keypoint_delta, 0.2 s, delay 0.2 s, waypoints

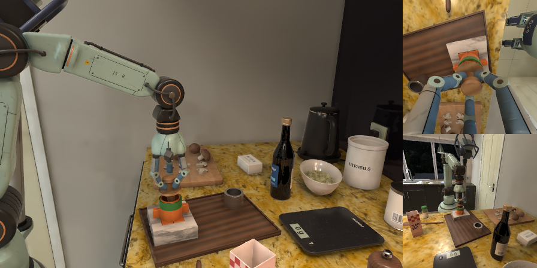R -88 373 726, 0 100 0, -92 0 40, 18, tips 0 -16 146, 15 9 149, -16 9 149. Base. Camera 1493, 0 30 95, 100 0 0

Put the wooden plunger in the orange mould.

R500500500488499505513500494t500508496i483493492m518493492 B500500500
